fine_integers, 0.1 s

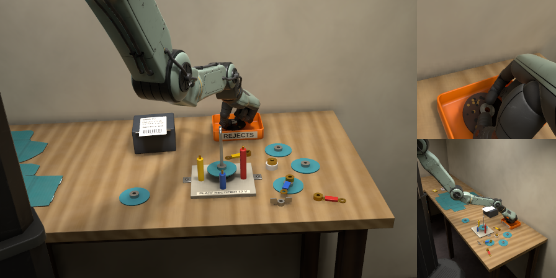R 619 419 874, -5 31 -95, 99 14 0, 8, tips 22 37 129, 24 72 131, 8 54 74, -14 53 66. Base. Camera -135 -673 1528, 46 76 -47, 84 -54 -5
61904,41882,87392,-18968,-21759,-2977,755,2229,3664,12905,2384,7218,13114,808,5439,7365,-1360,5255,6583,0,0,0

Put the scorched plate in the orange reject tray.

61898,41777,85750,-18981,-21772,-3004,0,2433,5263,12155,2684,5718,12213,808,5416,7506,-1361,5245,6661,-4,0,-1
